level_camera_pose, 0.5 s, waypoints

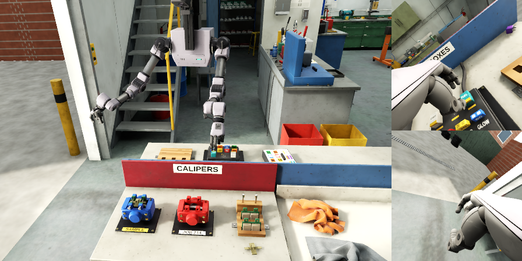R -732 817 1793, 0 100 0, -81 0 58, 24, tips 15 20 109, 23 74 110, 5 43 74, -11 40 66, -27 37 60. L 78 783 1353, -5 99 -10, 14 11 98, 37, tips 15 -22 123, 23 -74 125, 5 -72 125, -12 -42 58, -28 -40 53. Base. Camera 884, -1 45 89, 100 3 0
R317704698500600500419500558024t500500500i500500500m500500500r500500500l500500500 L519696588495599490514511598037t500500500i500500500m500500500r500500500l500500500 B500500500

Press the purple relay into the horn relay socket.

L520693588495599490514510598039t500503500i500499500m500498500r500502507l500502507
